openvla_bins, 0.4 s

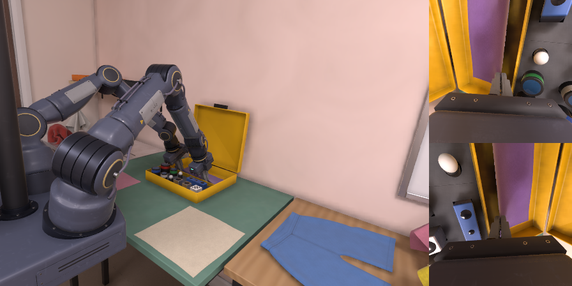R -40 163 1140, 18 80 57, 59 -56 59, 2. L -166 126 1231, 18 79 58, -58 56 -59, 2. Base. Camera 502, 8 -96 -27

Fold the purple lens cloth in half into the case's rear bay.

128 128 128 128 128 128 30 128 128 128 128 128 128 30 128 128 128
